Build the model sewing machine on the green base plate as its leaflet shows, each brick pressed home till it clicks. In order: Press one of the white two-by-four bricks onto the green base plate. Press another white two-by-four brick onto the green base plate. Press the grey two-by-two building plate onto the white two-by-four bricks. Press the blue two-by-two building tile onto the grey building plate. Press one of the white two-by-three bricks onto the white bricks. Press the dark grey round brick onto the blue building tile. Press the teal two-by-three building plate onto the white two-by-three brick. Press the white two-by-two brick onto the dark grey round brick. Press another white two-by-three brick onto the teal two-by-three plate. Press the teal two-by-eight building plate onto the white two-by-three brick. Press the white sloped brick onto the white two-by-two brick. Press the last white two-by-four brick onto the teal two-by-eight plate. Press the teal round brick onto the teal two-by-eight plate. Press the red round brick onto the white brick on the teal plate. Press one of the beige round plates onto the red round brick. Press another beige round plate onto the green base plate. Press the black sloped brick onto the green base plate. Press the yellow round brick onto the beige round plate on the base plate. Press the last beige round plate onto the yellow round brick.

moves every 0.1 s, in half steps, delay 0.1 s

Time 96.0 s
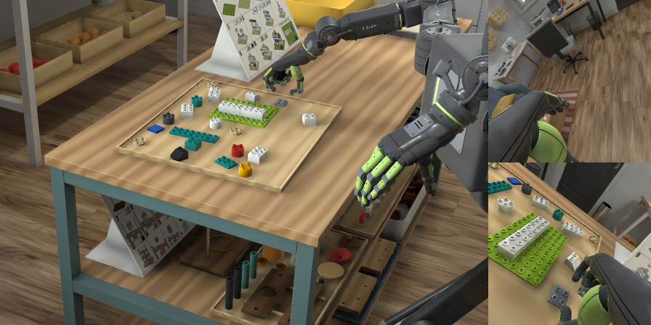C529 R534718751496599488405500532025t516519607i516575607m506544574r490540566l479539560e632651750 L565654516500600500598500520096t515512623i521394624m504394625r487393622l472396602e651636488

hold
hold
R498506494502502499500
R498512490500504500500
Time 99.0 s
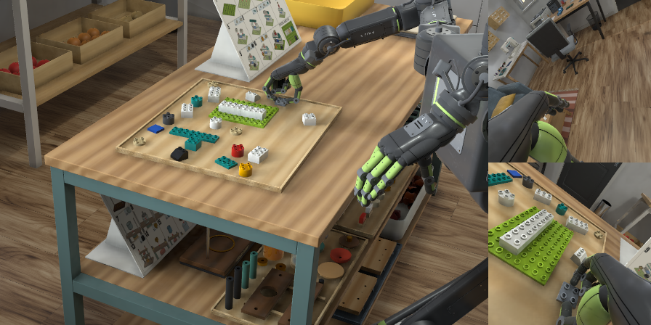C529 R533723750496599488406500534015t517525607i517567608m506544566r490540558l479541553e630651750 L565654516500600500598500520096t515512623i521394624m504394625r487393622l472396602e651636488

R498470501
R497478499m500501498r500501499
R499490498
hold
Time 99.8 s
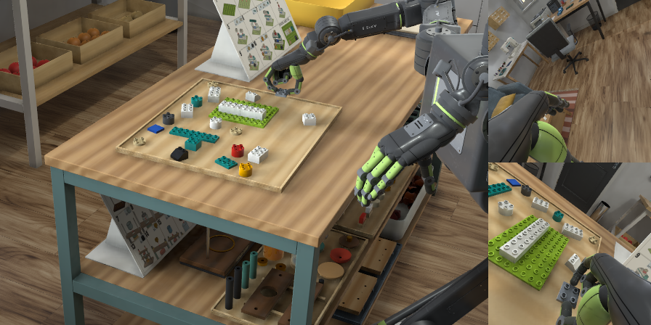C529 R533717750496599488406500534016t517525607i517567608m506545563r490543556l478542551e632651750 L565654516500600500598500520096t515512623i521394624m504394625r487393622l472396602e651636488

R470474451493500505500e483510505
R458482431487500510500e472514506
R451492418485500510500e462508508
R450502416484500508500e451506506
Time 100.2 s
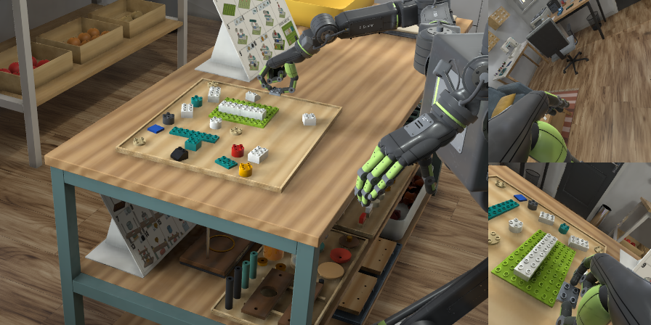C529 R527712740492598483406498534016t517525607i517567608m506545563r490543556l478542551e628652750 L565654516500600500598500520096t515512623i521394624m504394625r487393622l472396602e651636488

R457508429486500508500e457508504 Le500500500
R470516450491500506500
R482514471495500504500
R493508488
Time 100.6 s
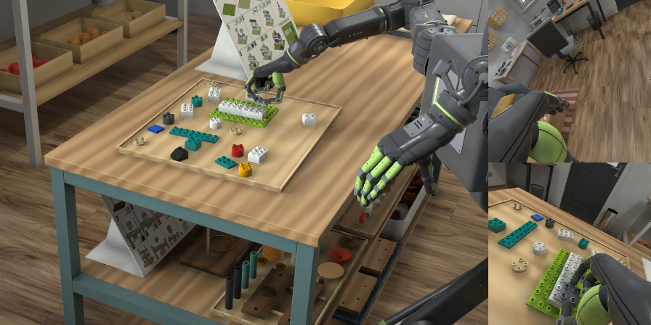C529 R517715724486595473406496534016t517525607i517567608m506545563r490543556l478542551e617653751 L565654516500600500598500520096t515512623i521394624m504394625r487393622l472396602e651636488

Rt498504499
hold
hold
hold
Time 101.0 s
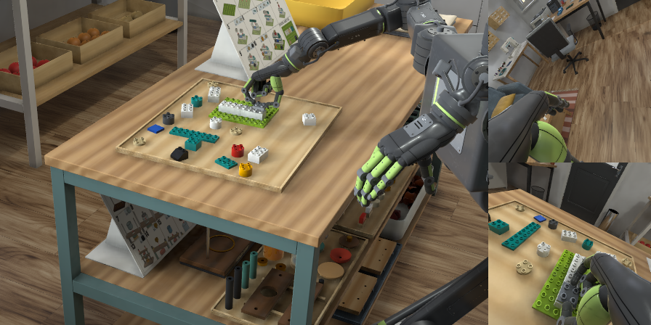C529 R517715723486595473406496534016t516525607i517567608m506545563r490543556l478542551e617653751 L565654516500600500598500520096t515512623i521394624m504394625r487393622l472396602e651636488

hold
R501498502
hold
hold
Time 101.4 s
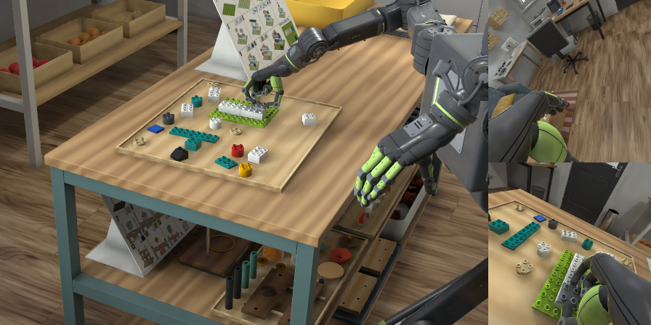C529 R517715723486595473406496534016t516525607i517567608m506545563r490543556l478542551e618653751 L565654516500600500598500520096t515512623i521394624m504394625r487393622l472396602e651636488

hold
R496502500499502496500
R494502500497506493500
R494502500497506493500t501504498i501495498
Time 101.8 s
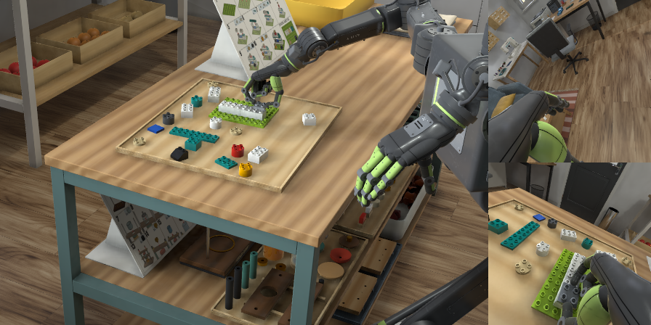C529 R517716724488595472407499536016t516525607i517567608m506545563r490543556l478542551e616653751 L565654516500600500598500520096t515512623i521394624m504394625r487393622l472396602e651636488

R494502500495506493500
R496504501
R498506501
hold
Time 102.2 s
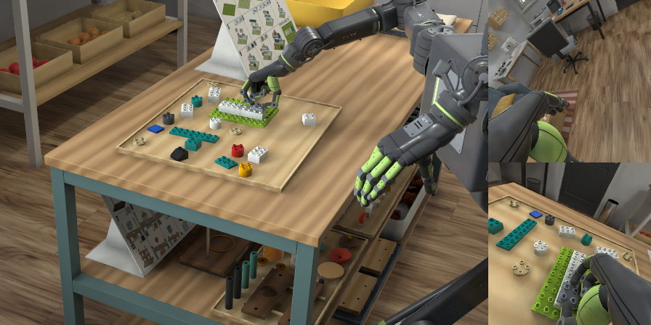C529 R516717724490595470408502539016t516525607i517567608m506545563r490543556l478542551e614653751 L565654516500600500598500520096t515512623i521394624m504394625r487393622l472396602e651636488

hold
hold
R499500498503498501500
R501502497503496503500
R501504497
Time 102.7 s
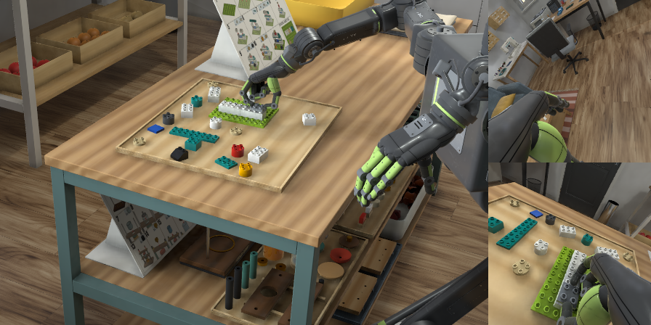C529 R516717724489595471407501537016t516525607i517567608m506545563r490543556l478542551e615653751 L565654516500600500598500520096t515512623i521394624m504394625r487393622l472396602e651636488

R500506500
R500506500
R500508500
hold
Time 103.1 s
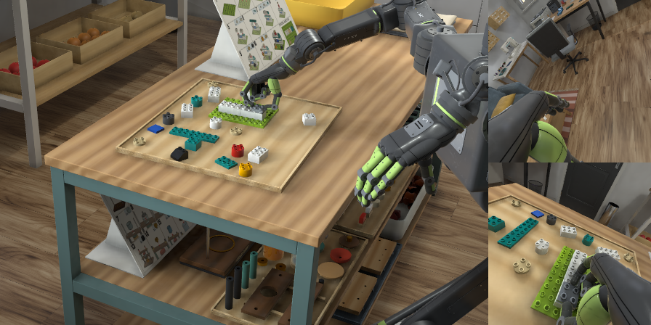C529 R516718724488595471407500537016t517525607i517567607m506545563r490543556l478542551e615653751 L565654515500600500598500520096t515512623i521394624m504394625r487393622l472396602e651636488

hold
Rt500503499i501496499
Rt500501500i500499500
Rt500499500i500501500
Rt499496501i499503500
Rt499494500i499505500
Rt499493500i499508500m500499505r500498504l500499501
